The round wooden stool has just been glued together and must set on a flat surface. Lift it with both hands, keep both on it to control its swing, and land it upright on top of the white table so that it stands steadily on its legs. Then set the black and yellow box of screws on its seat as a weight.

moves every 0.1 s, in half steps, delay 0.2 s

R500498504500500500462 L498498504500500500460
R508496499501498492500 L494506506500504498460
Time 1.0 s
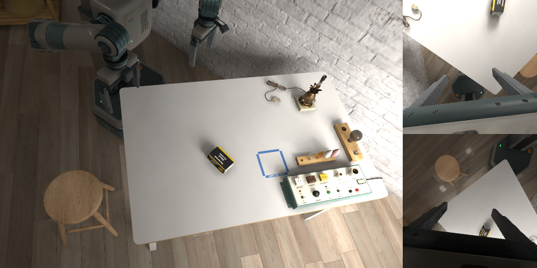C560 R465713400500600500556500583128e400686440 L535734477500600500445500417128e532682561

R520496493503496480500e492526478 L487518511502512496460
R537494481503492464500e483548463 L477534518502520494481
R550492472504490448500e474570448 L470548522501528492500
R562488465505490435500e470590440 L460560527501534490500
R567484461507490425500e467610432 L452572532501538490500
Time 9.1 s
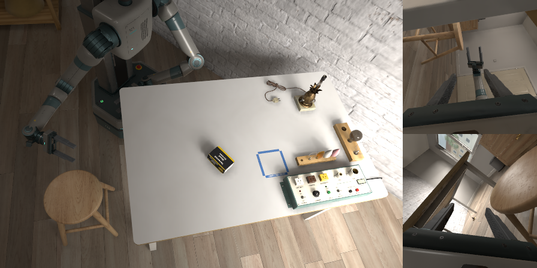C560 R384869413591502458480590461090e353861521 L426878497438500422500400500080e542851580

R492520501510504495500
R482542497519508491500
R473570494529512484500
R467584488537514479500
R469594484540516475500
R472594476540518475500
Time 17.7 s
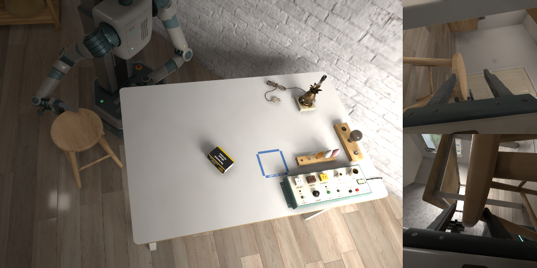C560 R369896491595500468500600500080e353848564 L425879497438500422500400500080e524870612

R374498477500532500500 L458550495500494500500
R371496459500540500500 L449554494
R372496447500546500500 L443554492500496500500
R385496430500542500500 L439550486500496500500
R405496413500534500500e477506435 L434540481
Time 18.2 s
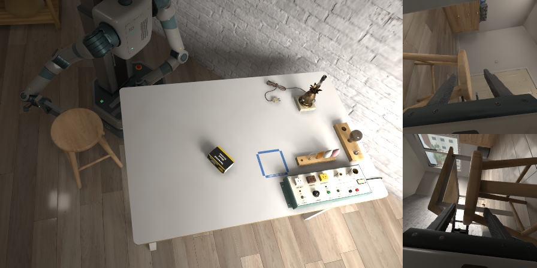C560 R346896487587500452500600500080e345845556 L417889496440500420500400500080e517872609

R440496396500514502500e474508414 L432528473
R486498387500492500500e472508394 L431516465
R528498388500474500500e472506384 L439508460
R559498396500462500500e477506381 L445502458
R579498406500458502500e490508394 L453500459
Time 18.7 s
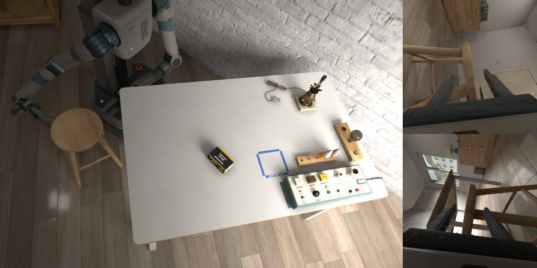C560 R332895469580500441500600500080e340846542 L403895491441500419500400500080e506874600

R590496413500458502500 L457498461
R595496425500464502500 L463498465
R594496437500474500500 L470498470
R583498452500482500500 L478500474
R570498467 L482498479
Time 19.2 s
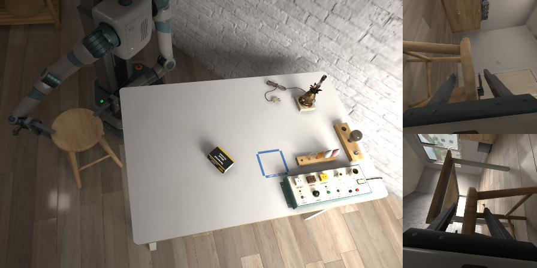C560 R346895452593500462500600500080e338848522 L395895484441500419500400500080e496875593

R551498478 L489500487
L493498492
hold
hold
hold
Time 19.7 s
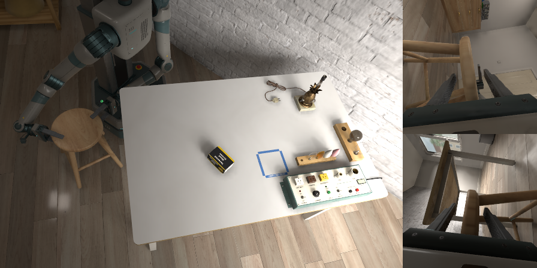C560 R359895445595500470500600500080e341850521 L391895480441500419500400500080e493874589

hold
R502498500500500500460 L500500502500498500460
R502498500500500500460 L500500502500498500460
R502498500500500500460 L500500502500500500460
R500498502500500500460 L500498500500500500460
hold
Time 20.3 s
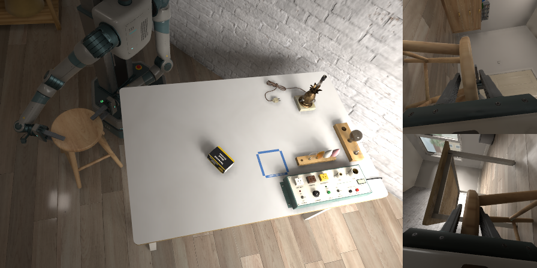C560 R360895445595500470501600500040e341851521 L391896480442500419500400500040e492875589

R500494502500500500500
hold
hold
hold
R500490500 L500490500e502494496
R500476500e502484496 L500478500e500482496
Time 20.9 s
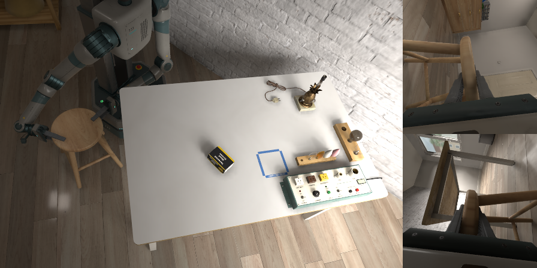C560 R360896445595500469500600500031e341851521 L391896480442500419500400500031e492875589

R500458500e502466496 L500460500e500464498
R500438500e500450500 L502440500e498450500
R500432502e500442496 L502434500e498444500
R500440502e498452498 L502442500e494456506
L499454492e492472503
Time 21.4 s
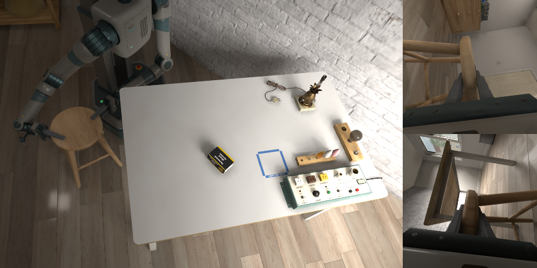C560 R360891445595500470500600500031e341847521 L391891480442500419500400500031e492870588

R497464488 Le486488505
hold
hold
L497466484
R497474490
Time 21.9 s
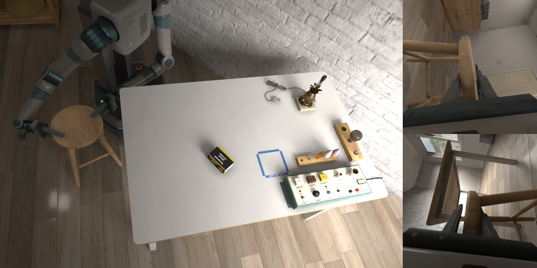C560 R360888446595500470500600501041e342842522 L391890482441501419499400499042e494864588

hold
hold
hold
hold
hold
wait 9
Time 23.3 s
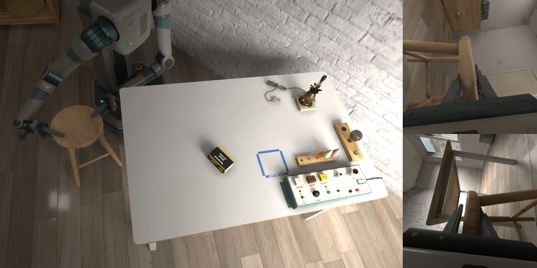C560 R360888446595500470500600501039e342842522 L392890482441501419499400499040e494864588

hold
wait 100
Le473508518
Le464512531
Le455516539
Le453514541
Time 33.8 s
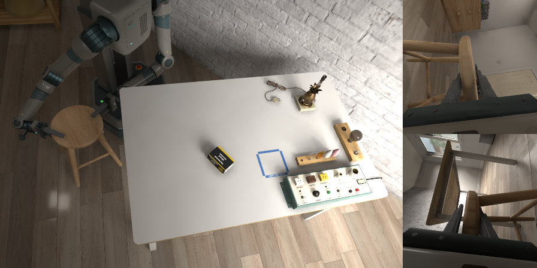C560 R360889446595500470500600501038e342842522 L392890482441501419499400499039e494864588

Le451514540
Le452512535
R497480488 L497472484e462508523
R497494490 L497486484498498502500e474502502
R497502490496500502500 L497496484496498504500e485496483
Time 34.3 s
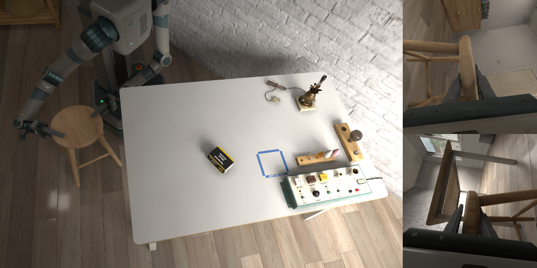C560 R360889446595500470500600501038e342842522 L391890482441501419499400499037e490866594

R497502490494500504500 L497500486496498504500e492494473
R500494494494500504500 L499502490496498506500e496494474
R500484500496498506500 L500498496494500506500
R502470504494500506500 L500486500494500506500
R502454504494500506500 L500470500494500506500
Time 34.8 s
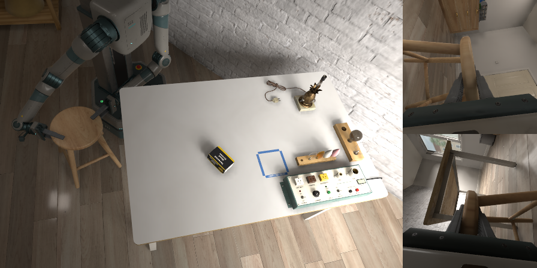C560 R359890445595501469498600498031e342842518 L391892480442498419502400502031e488865590

R502448504 L500458500494500504500
R502446502 L500454498
R502448504 L500460500
R502460504 L500470500
R500472504500498500500 L498476500
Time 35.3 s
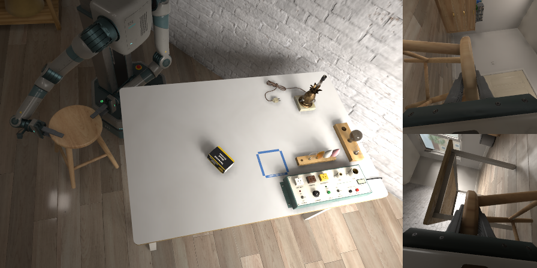C560 R360884445595504469494600495031e341840524 L391888480442493419506400504031e490865589

hold
hold
hold
hold
R502486502 L500488498
R502480502e500490498 L500482498e494492502
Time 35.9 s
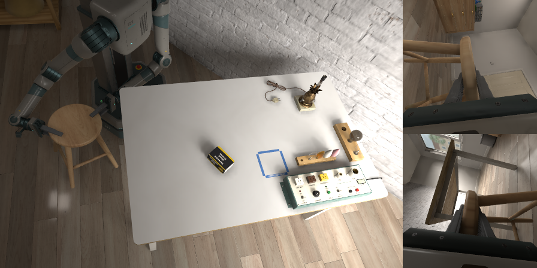C560 R359881445595504469494600495031e340839527 L391885480442492419506400505031e489865590

R502472504e500482498 L500474500e494482502
R502462504e500470498 L500464500e494472500
R502454504e498462496 L500456500e496462498
R502446502e498454496 L500448498e496456498
R502438502e498448498 L500440498e496450498
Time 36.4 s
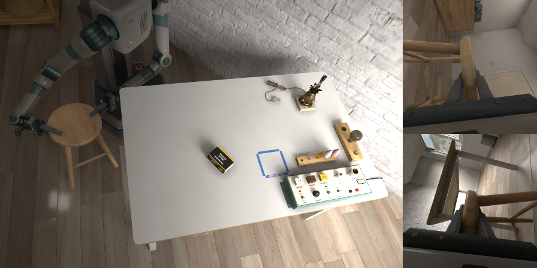C560 R359878445595504469494600495031e340837527 L391882480442492419506400505031e489863591

R502430502e496442500 L500432500e494448502
R502422504e494438504 L500426500e494446506
R502422504e494438502 L500426500e494444504
R502424504e496438500 L500428500e494444502
R500430504e498440496 L500434500e496442498
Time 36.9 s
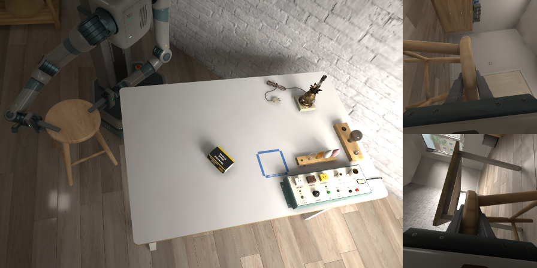C560 R360867445595504469494600495031e340828528 L391871480442493419506400505031e489854591

R500434504e498440496 L500436500e496442496
R502434502e498440494 L500438500e496442496
R502434502e498440494 L500436498e496442498
R502432502e496440496 L500434498e494442500
R502434504e498440496 L500436500e494444498
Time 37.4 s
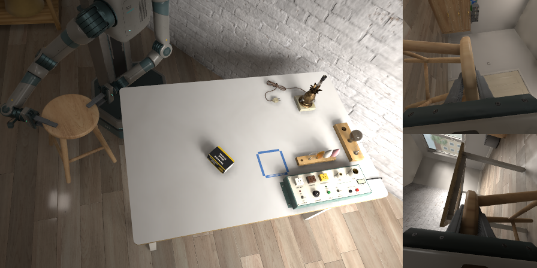C560 R359855445595504469494600495031e340816528 L391859480442492419506400505031e489843592

R502432504e496440498 L500434500e496444498
R502434504e498442496 L500436500e496444498
R502434504e498442496 L500438500e496444496
R502436504e498442494 L500440500e496444496
R502434504e498442496 L500436500e496444498
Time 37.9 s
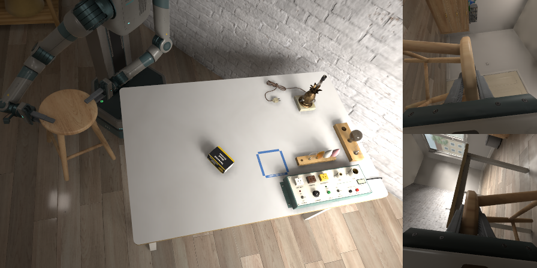C560 R360845445595504469494600495031e340805528 L391849480442492419506400505031e489831592

R502432504e496442496 L500436500e494444498
R502432504e498440496 L500434500e494444498
R502434504e498440494 L500438500e496442496
R502432504e498440494 L500436500e496442496
R502434502e498440494 L500436500e496442496
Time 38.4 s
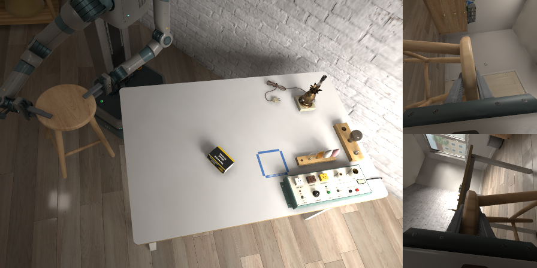C560 R360833445595504469494600495031e340794528 L391837480442492419506400505031e489820592

R502434504e498440494 L500436500e494442498
R502432504e496440494 L500434500e494442498
R502432504e498440496 L500436500e496442496
R502430504e496440496 L500434500e496442498
R502434504e498440494 L500436500e496442496
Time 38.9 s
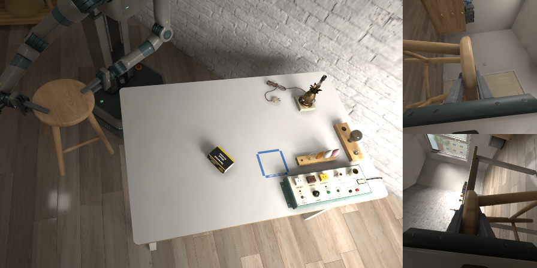C560 R359822445595504469494600495031e340782528 L391826480442492419506400505031e489809592

R502432504e496440494 L500436500e496442496
R502432504e496440494 L500436500e496442498
R502432504e496440496 L500434500e496442498
R502432504e498440496 L500436500e494442498
R502434504e498440494 L500436500e496442496
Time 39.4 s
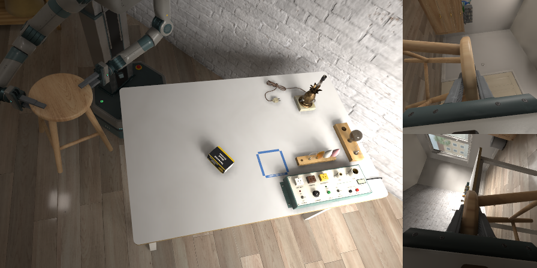C560 R359811445595504469494600495031e340771528 L391815480442492419506400505031e489798592

R502434504e498440494 L500436500e496442496
R502434504e498440494 L500436500e496442496
R502434504e498440494 L500436500e494442498
R504432504e498440494 L500436500e496442496
R504434504e498440494 L500438500e496442496
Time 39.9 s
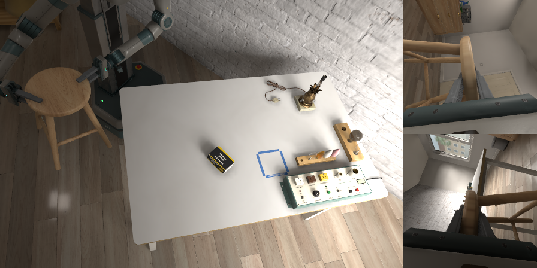C560 R359799445595504469494600495031e340759528 L391803480442492419506400505031e489786592

R504432504e498440494 L500436500e496442496
R502436504e498440494 L500438500e496442496
R502438504e499442492 L500440500e496442494
R502446504e499446488 L500448500e497442490
R502454504e499454488 L500456500e497452492
